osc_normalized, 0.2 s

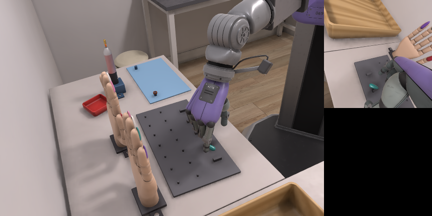R 681 -153 851, -17 1 -99, 98 -9 -17, 43, tips 15 5 121, 15 90 121, 6 37 87, -8 31 78, -18 33 70. Base. Camera 1126 35 1312, -64 -47 -61, -52 85 -11

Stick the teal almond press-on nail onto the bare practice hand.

[-0.119, -0.007, 0.037, 0.000, 0.000, 0.000, 0.08, 0.000, 0.000, 0.000, 0.000, 0.000, 0.000, 0.000, 0.000, 0.000, 0.000, 0.000, 0.000, 0.000, 0.000, 0.000, 0.000, 0.000, 0.000]
